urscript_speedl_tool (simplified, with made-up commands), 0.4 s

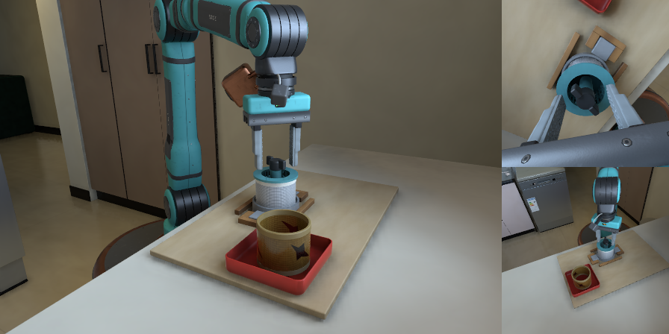R 43 211 650, 0 100 0, -97 0 -23, 56. Camera 321, -1 32 95, 100 2 0

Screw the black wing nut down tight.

speedl(in_tool([-0.001, 0.000, 0.001, 0.00, 0.00, -0.01]), a=5)
rq_move(220)
